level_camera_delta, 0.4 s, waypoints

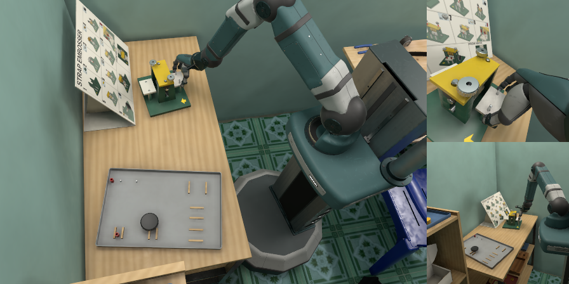R -59 1002 858, -28 95 -14, -44 0 90, 43, tips 14 7 124, 15 85 126, 6 45 64. Base. Camera 1083, 7 87 49, 100 -8 0

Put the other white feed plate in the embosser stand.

R500500500500500500497t499500500i500500501m500499500 B500500500
